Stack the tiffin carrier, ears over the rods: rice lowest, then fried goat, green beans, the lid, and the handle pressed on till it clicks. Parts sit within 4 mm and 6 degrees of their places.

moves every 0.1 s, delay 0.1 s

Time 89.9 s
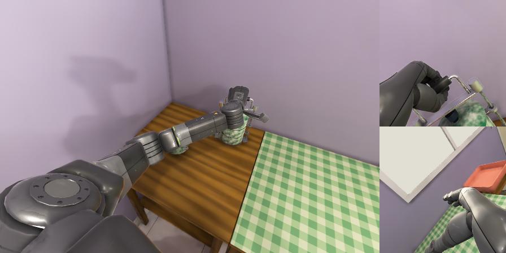C543 R634555227502526597600495499096t515488623i521606624m504606625r487607622l472604602e586619164 L557609411523573565475569432000t516454620i521443625m504449622r488449621l472444609e466602336 E538542

Lm500484502r500487500l500488500
Lt500513502m500490501r500489500l500490500
Lt500506501r500493500
hold
Lt500503500m500499500
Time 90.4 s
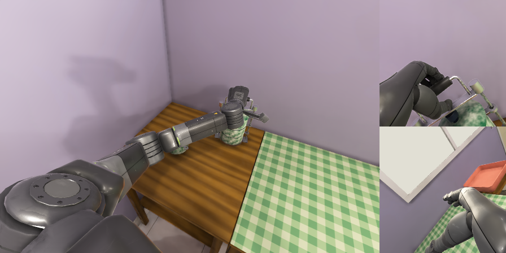C543 R634555227502526597600495499096t515488623i521606624m504606625r487607622l472604602e586619164 L557609412523572565475569432030t515475624i521429626m504430625r488430621l473427609e466601336 E538542

Lt500504500
L499499499502499500500
L498497497504498499500t500504501
L498493493509495497500t500504501
L496489491513493496500
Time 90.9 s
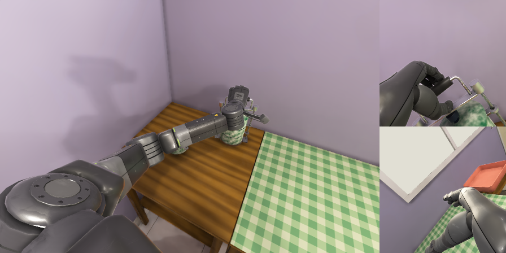C543 R634555227502526597600495499096t515488623i521606624m504606625r487607622l472604602e586619164 L556608411522569569478573435034t515478624i521429626m504429625r488428622l473427609e466603335 E538542

L496488490514492495500t500500501
L496490492512493496500t500498500
L498493494508496497500
hold
hold
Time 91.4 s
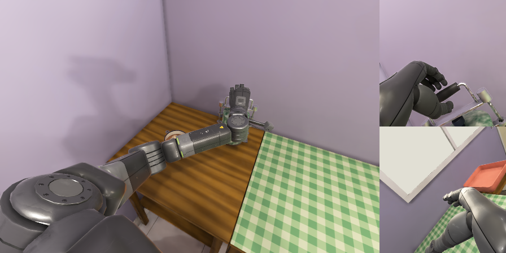C543 R634555227502526597600495499096t515488623i521606624m504606625r487607622l472604602e586619164 L555603407519554582488584447033t515477625i521429626m504429625r488428622l473427609e467607331 E538542

L499499501
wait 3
Lt500494500i500507500m500504501r500505500l500505500
hold
Li500507499m500505500r500505500l500505500
Lt500495500i499507500m500506500r500505500l500505500
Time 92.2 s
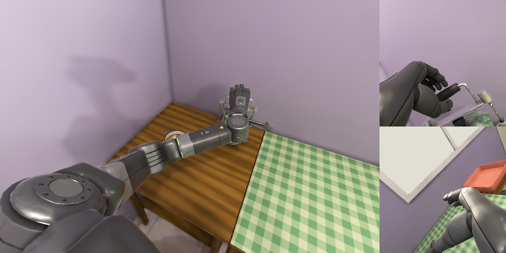C543 R634555227502526597600495499096t515488623i521606624m504606625r487607622l472604602e586619164 L555603407519555582488584447026t515473625i522434626m504432626r488432622l472430609e467607331 E538542

Lt500495500i500506500m500506500r500505500l500505500
Lt499500500i500503500m500505500r500505500l500505500
Lt500498499m500501499r500505500l500506500
Lt501482494i499511496m500504497r500508500l500507500
Lt503467487i499518493m501508496
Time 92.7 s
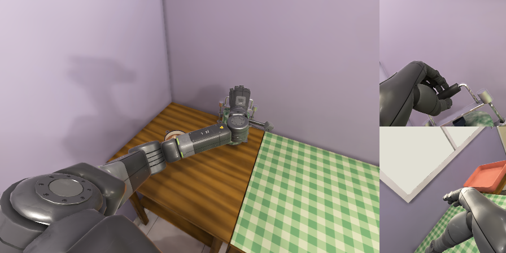C543 R634555227502526597600495499096t515488623i521606624m504606625r487607622l472604602e586619164 L555603407519554582488584447019t515471625i521438626m504437626r488439622l472439609e467607332 E538542

Lt505458479i498524489m501511495r500506498
L499501501r501509496
L500503501i496523490
L500506501m500510496r501508497
L500509501i490523490r501507497
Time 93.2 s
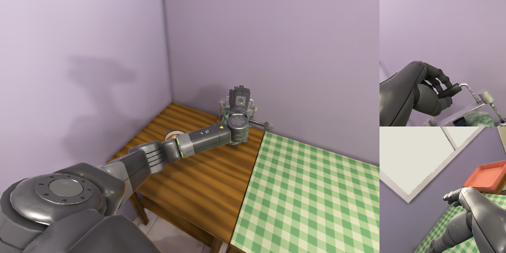C543 R634555227502526597600495499096t515488623i521606624m504606625r487607622l472604602e586619164 L555603408519554582488584447014t517469625i530441625m505439624r487441622l473443609e467607332 E538542

L500512501i491524489
L500515501e500501500
L500517502t505462481m501512495
L499519502
L499522503497500501500t505463481i498526489r501508497
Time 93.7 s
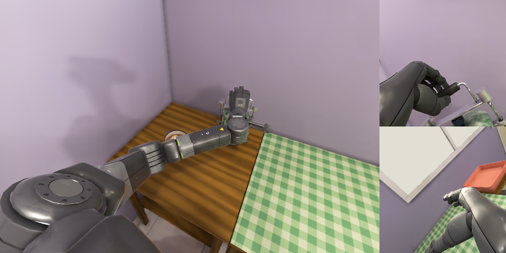C542 R634555228502526597600495499096t515488623i521606624m504606625r487607622l472604602e586619165 L556604408520552583488585449014t515466624i522437626m504436625r487438622l473443609e467607332 E538542

L500525503496500501500
L500526504
L499527504r501508497
L499528504
hold
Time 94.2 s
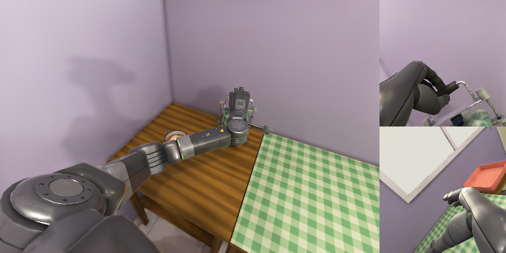C542 R634555228502526597600495499096t515488623i521606624m504606625r487607622l472604602e586619166 L556605409520551584488586450014t515462623i515433627m504432626r486434622l473443609e468608333 E538542

Lr502508498
hold
Lr501507498
L499525505
L499520504
L499515504
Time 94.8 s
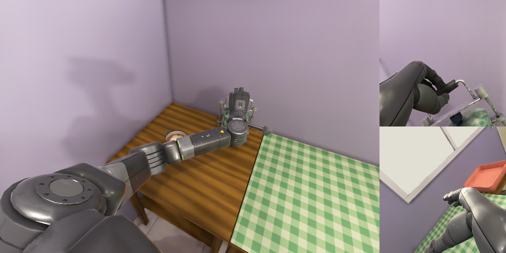C542 R634555229502526597600495499096t515488623i521606624m504606625r487607622l472604602e587618166 L556606409519551584487586450015t515460622i515431627m504430627r487431622l472443609e468608333 E538542

L499508505
L499502504
L499497504
L499494504
L499495503i504528489m500515494r501504499
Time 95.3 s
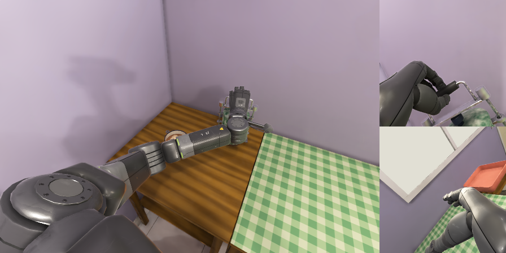C543 R634555228502526597600495499096t515488623i521606624m504606625r487607622l472604602e586618165 L555604407519555582487584447015t515464623i516435627m504434626r487435621l472443609e467607332 E538542

L499496502
hold
Lt505463480i505525490m501512495
hold
L499498502t502480492i501513496m500506498r500501500
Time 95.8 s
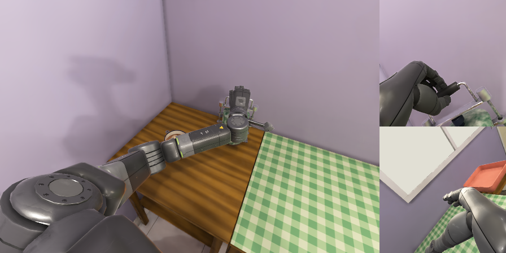C543 R634555227502526597600495499096t515488623i521606624m504606625r487607622l472604602e586618164 L555604407519555581487583446015t516466624i523437627m504436626r488436621l473443609e467607332 E538542

L500500502t499500500i489499500m499500500r500499500
L500500500t498500500i489498500m499498500l500499500
L498498497t500501500i494498500m500498500r500498500l500498500
L496493490t500501500i499498500m500498500r500497500l500497500
L494486483t500502499i499498499m500497500r500496500l500496500
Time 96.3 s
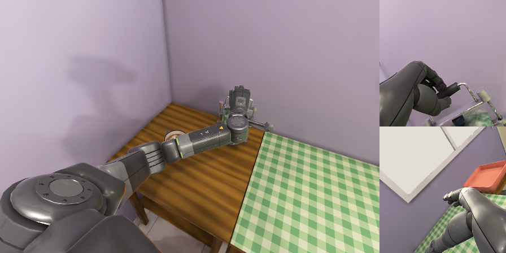C543 R634555227502526597600495499096t515488623i521606624m504606625r487607622l472604602e586618164 L555604406519555581487583446019t515468624i515435627m503434626r488435621l472442609e467607331 E538542

L494481477t500508500i501493499m500493500r500491500l501491500e492500501
L493480473t500513500i502489499m500490499r500488500l500486501e492500501
L493480469t500515500i502487499m501489499r500487500l500482500e493501500
L491480463t500511501i503492500l500485500e493504497
L491480462i503496500r500497500l500491499e495504497
